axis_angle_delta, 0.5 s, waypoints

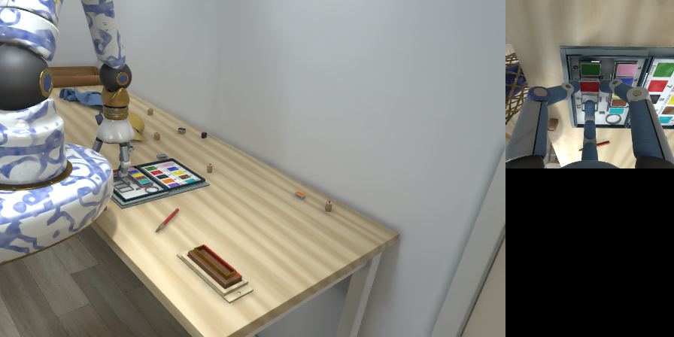R 314 172 38, -1 0 -100, 88 -48 -1, 32, tips 0 -25 146, 21 12 146, -19 11 145. Base. Camera -121 -761 517, 65 65 -40, 74 -67 12

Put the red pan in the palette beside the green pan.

position: 0.0 0.0 -1.2; rotation: 0.55 -0.16 0.82 0.1; gripper: 2.8; thumb: 0.0 0.2 -0.1; index: -0.2 -0.2 -0.1; middle: 0.0 -0.1 0.0
base: 0.0 0.0 0.0
